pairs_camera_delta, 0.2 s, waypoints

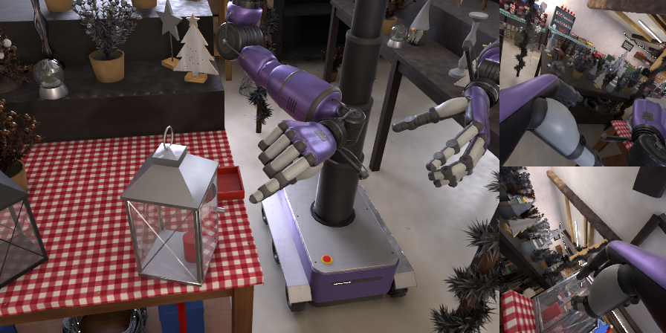R 26 62 1035, -79 62 -1, -14 -20 -97, 20, tips 26 55 218, 38 133 227, 9 70 112, -18 66 103, -38 66 96. L 436 -55 1136, -88 45 14, -16 -57 81, 168, tips 26 18 216, 37 -182 218, 7 -183 219, -22 -184 213, -49 -181 180. Camera 819, 2 -82 -58

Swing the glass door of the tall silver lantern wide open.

R: position x=-3 y=-3 z=+9 rotation rx=+0.7 ry=+2.3 rz=+2.0 grip=-1 thumb thumb_x=+0 thumb_y=+0 thumb_z=+0 index index_x=+0 index_y=+1 index_z=+0 middle middle_x=+0 middle_y=+0 middle_z=+0 ring ring_x=+0 ring_y=+0 ring_z=+0 little little_x=+1 little_y=-1 little_z=+1 | L: position x=+0 y=+0 z=+0 rotation rx=+0.0 ry=+0.0 rz=+0.1
